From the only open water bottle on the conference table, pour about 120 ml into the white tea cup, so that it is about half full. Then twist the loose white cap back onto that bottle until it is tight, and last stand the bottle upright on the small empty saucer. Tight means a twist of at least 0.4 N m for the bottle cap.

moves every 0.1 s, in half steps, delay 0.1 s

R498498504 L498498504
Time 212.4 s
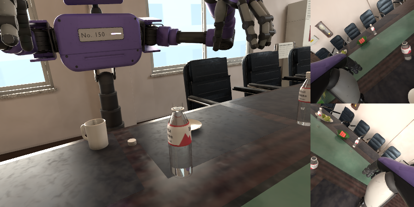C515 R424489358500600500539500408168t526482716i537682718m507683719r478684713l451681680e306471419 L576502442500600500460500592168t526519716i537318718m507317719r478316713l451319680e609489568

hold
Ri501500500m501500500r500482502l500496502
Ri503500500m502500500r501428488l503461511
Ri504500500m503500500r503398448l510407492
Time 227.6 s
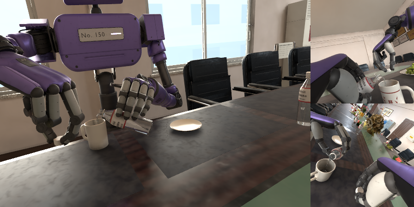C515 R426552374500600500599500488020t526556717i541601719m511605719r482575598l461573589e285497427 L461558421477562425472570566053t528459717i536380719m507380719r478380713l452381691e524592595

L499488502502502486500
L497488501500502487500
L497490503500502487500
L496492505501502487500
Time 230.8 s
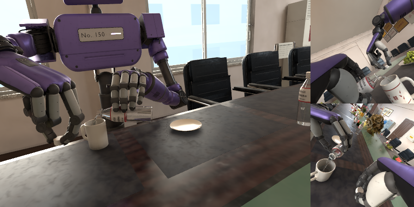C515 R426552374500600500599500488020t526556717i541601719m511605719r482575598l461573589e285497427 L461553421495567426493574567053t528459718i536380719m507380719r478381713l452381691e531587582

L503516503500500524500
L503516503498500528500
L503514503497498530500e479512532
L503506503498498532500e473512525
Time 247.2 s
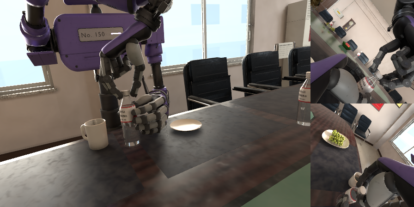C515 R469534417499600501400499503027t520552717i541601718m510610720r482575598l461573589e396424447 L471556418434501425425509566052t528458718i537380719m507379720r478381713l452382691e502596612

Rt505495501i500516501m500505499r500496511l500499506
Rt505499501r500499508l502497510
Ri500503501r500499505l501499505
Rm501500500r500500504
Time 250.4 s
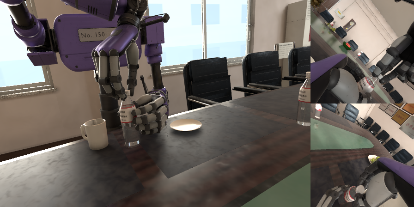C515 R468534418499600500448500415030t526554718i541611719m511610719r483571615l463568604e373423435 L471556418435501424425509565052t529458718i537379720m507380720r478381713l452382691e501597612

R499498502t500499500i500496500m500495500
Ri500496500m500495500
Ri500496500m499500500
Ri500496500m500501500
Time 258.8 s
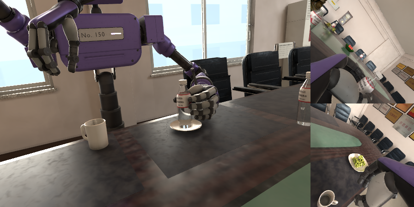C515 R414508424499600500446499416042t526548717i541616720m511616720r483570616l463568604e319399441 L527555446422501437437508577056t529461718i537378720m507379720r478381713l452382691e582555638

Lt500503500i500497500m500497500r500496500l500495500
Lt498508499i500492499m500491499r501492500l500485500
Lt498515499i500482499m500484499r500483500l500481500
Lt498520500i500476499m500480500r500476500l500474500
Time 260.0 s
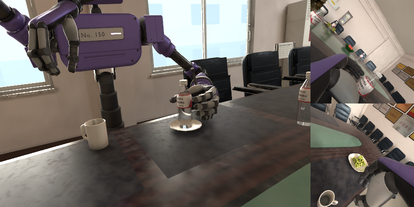C515 R414508424499600500446499416042t526548717i541616720m511616720r483570616l463568604e319399441 L527555446422501437437507577105t527483718i537352719m507353719r478352713l452348691e582555638

hold
hold
hold
hold
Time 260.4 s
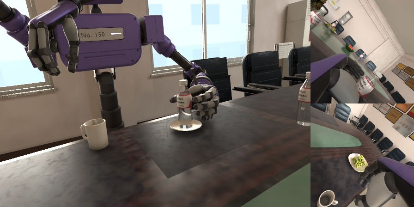C515 R414508424499600500446499416042t526548717i541616720m511616720r483570616l463568604e319399441 L527555446422501437437507577105t527483718i537352719m507353719r478352713l452348691e582555638

L508496510
L523494522
L541492536
L554488549
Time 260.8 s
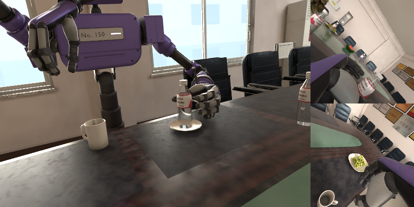C515 R414508424499600500446499416042t526548717i541616720m511616720r483570616l463568604e319399441 L531554449423501437437507577105t527483718i537352719m507353719r478352713l452348691e584553640

L563480555e561410521
L563468555e561402517
L556462550e557402511
L550460545
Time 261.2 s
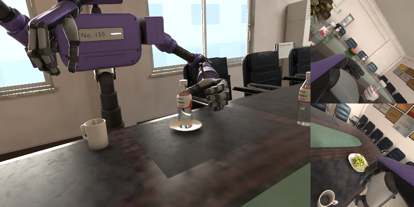C515 R414508424499600500446499416042t526548717i541616720m511616720r483570616l463568604e319399441 L545550460423502436436507577105t526483718i537352719m507353719r478352713l452348691e593536650

L539466535
L526474525
L510486516
hold
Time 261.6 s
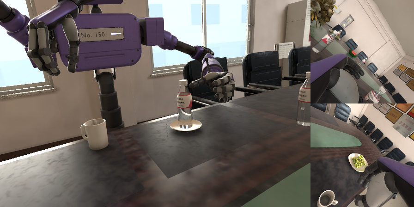C515 R414508424499600500446499416042t526548717i541616720m511616720r483570616l463568604e319399441 L553544467423503436437507577105t526483718i537352719m507353719r478352713l452348691e600518656

L498496504
hold
hold
hold
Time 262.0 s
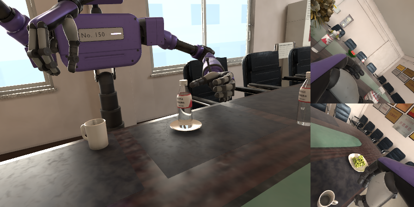C515 R414508424499600500446499416042t526548717i541616720m511616720r483570616l463568604e319399441 L553543467422501437437508577105t526483718i537352719m507353719r478352713l452348691e601517655

L499498506
hold
L497496505
L497496505
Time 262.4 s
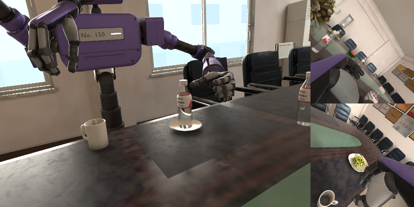C515 R414508424499600500446499416042t526548717i541616720m511616720r483570616l463568604e319399441 L553543467422501437437507577105t526483718i537352719m507353719r478352713l452348691e601516655

hold
hold
hold
hold
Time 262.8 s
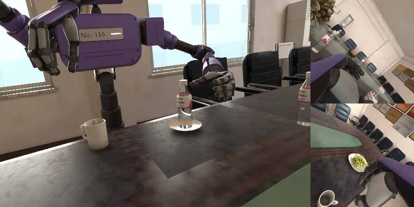C515 R414508424499600500446499416042t526548717i541616720m511616720r483570616l463568604e319399441 L553543467422501437437507577105t526483718i537352719m507353719r478352713l452348691e601516656

hold
hold
hold
hold
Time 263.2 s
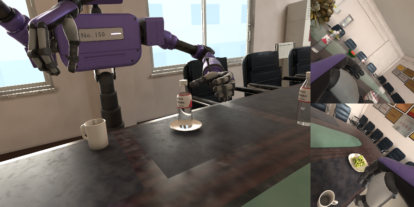C515 R414508424499600500446499416042t526548717i541616720m511616720r483570616l463568604e319399441 L553543467422501437437507577105t526483718i537352719m507353719r478352713l452348691e601516655

hold
hold
hold
hold
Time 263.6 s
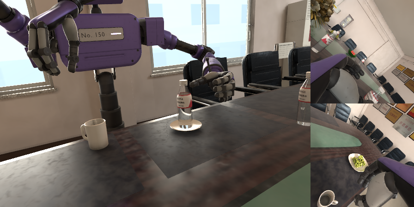C515 R414508424499600500446499416042t526548717i541616720m511616720r483570616l463568604e319399441 L553543467422501437437507577105t526483718i537352719m507353719r478352713l452348691e601516655

hold
hold
hold
hold
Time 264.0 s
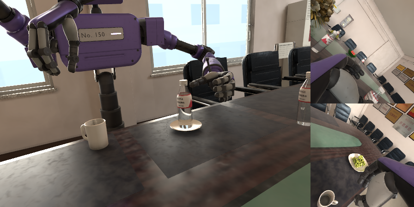C515 R414508424499600500446499416042t526548717i541616720m511616720r483570616l463568604e319399441 L553543467422501437437507577105t526483718i537352719m507353719r478352713l452348691e601516655

done
